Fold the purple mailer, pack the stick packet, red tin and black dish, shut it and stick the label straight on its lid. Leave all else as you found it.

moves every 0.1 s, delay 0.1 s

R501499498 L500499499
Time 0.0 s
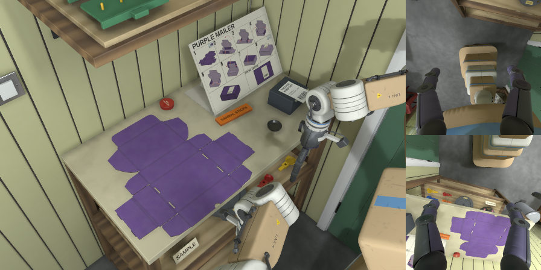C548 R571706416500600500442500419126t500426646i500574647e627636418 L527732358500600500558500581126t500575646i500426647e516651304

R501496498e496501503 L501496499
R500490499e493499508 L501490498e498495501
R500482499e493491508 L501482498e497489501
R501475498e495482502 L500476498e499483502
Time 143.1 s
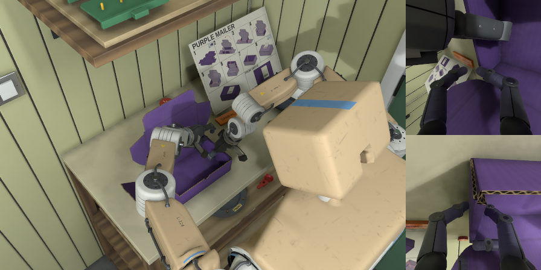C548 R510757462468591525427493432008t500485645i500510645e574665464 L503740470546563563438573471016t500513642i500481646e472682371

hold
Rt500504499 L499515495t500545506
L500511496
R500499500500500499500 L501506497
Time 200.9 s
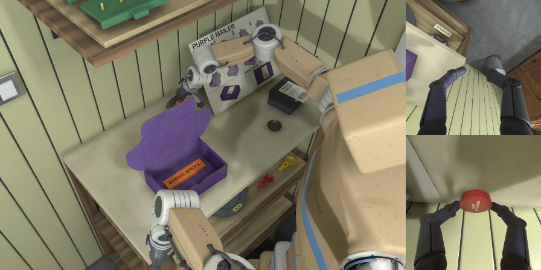C548 R473746520462584537430500428052t500469646i500538646e550666501 L470734355484598508483505402027t500522646i500478647e510651305

hold
hold
hold
hold
R514495488499498499500
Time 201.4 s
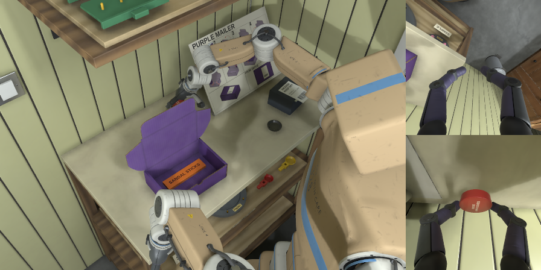C548 R473746520462585537430500429052t500469646i500538646e550666501 L470734355484598508483505402027t500522646i500478647e510651305

R528491477497495497500
R539488470496493495500
R544488468495492493500
R549486470493491491500
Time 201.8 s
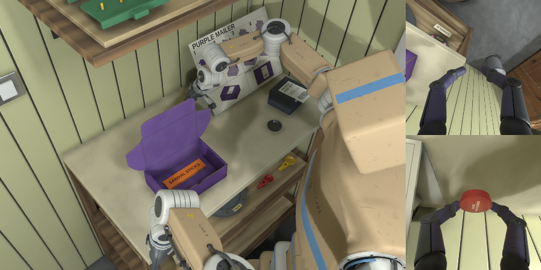C548 R485743511464588531436500424052t500469646i500538646e557664506 L470734355484598508483505402027t500522646i500478647e510651305

R554484475492490489500e528492512
R556482478491490487500e527488509
R556483477491490486500e524487506
R548486469492494488500e514488502
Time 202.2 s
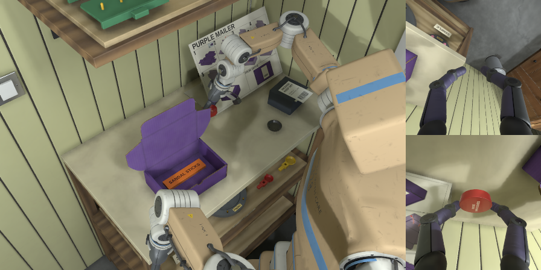C548 R507737500474595516447500415052t500469646i500538646e570660511 L470734355484598508483505402027t500522646i500478647e510651305

R537489458494498491500e501481496
R524491445496500493500e482474487
R514492437497502494500e466472478
R502494438498503495500e456476471
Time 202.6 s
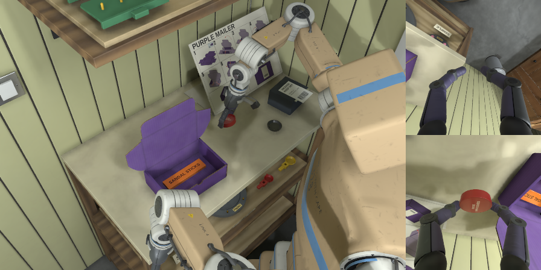C548 R520733482484598509450500414052t500469646i500538646e571653510 L470734355484598508483505402027t500522646i500478647e510651305

R491496441498504497500e452479464
R477498445499507499500e449483455
R467499447501511501500e450483446
R459501447502514504500e452486436
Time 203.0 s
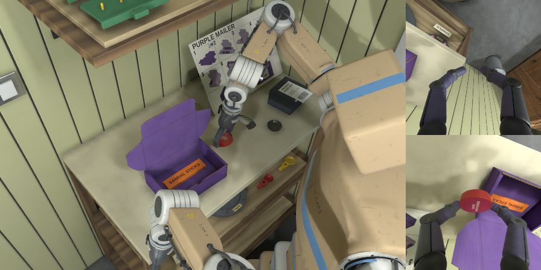C548 R514732458488599510442501418052t500469646i500538646e552643495 L470734355484598508483505402027t500522646i500478647e510651305

R459502450503514506500
R467503460503511506500
R479506473503507505500
R491515487503504505500
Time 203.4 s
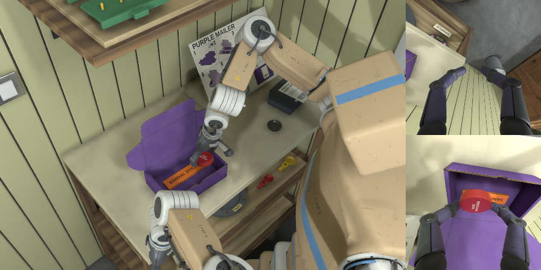C548 R499734440484597518429501430052t500469646i500538646e535640470 L470734354484598508483505402027t500522646i500478647e510651305

R499524495503501504500
R502532498502500503500
R502534499501500502500
R502529499501500502500e491519493
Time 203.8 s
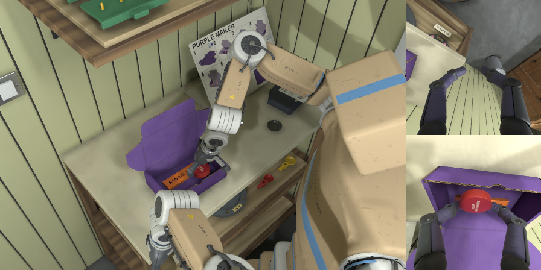C548 R497745438480595522427501432052t500469646i500538646e529647463 L470734355484598508483505402027t500522646i500478647e510651305

R502523499
R501515500
R501511501501500501500
R499506503503500503500
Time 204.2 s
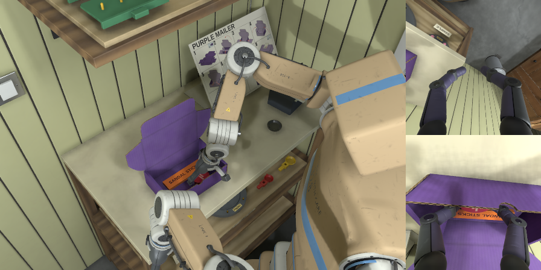C548 R497755438479595523427500432052t500469646i500538646e526654460 L470734354484598508483505402027t500522646i500478647e510651305

R498503504506500506500
R497502505507500507500
R497502506507500507500
R497501505506500506500
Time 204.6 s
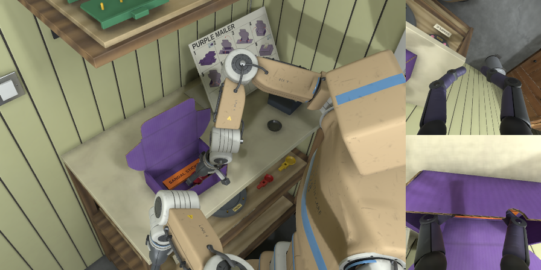C548 R496757440472591530427500432052t500469646i500538646e525656456 L470734354484598508483505402027t500522646i500478647e510651305

R497501504505500505500
hold
R500499501
hold
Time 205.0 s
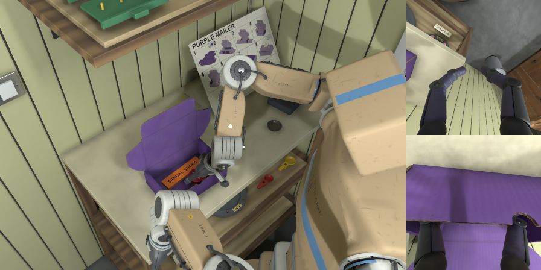C548 R494757442467587535427500432052t500469646i500538646e524658452 L470734354484598508483505402027t500522646i500478647e510651305

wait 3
R502499501
R502499502
hold
hold
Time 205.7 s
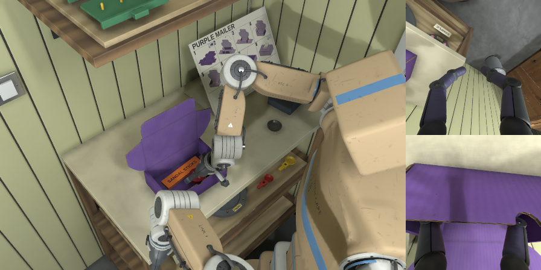C548 R494758442467587535427500432052t500469646i500538646e524658453 L470734354484598508483505402027t500522646i500478647e510651305

hold
Rt500509498i500487498
Rt500501500i500499500
Rt500498500i500502500
Rt500496500i500504500
Rt500491500i500505500
